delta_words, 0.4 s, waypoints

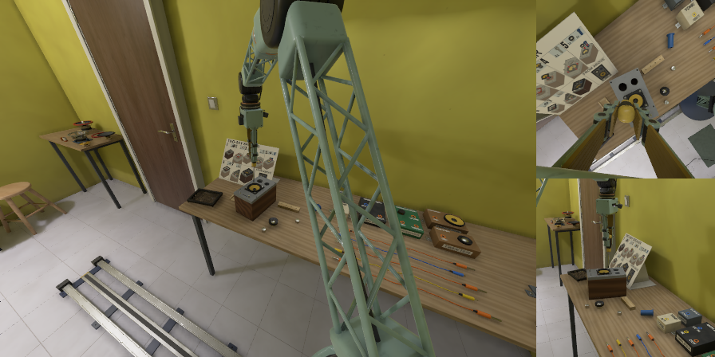R -79 404 857, 0 100 0, 34 0 -94, 30. Base. Head -24 32. Camera 722, 0 54 84, 100 0 0

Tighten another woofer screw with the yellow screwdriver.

R away 2 ccw 37 close 8 B500500500
